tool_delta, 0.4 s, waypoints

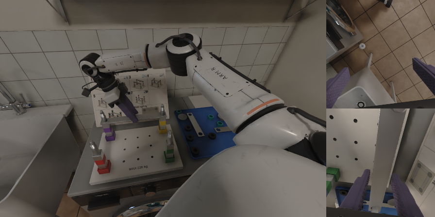R -129 375 440, 40 91 7, -17 0 99, 43. L -404 236 -28, 0 100 0, -27 0 -96, 128. Base. Head -46 37. Camera 521, 0 60 80, 100 0 0

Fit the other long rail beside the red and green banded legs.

R488500473500500499505 L500500500500500500500 B500500500
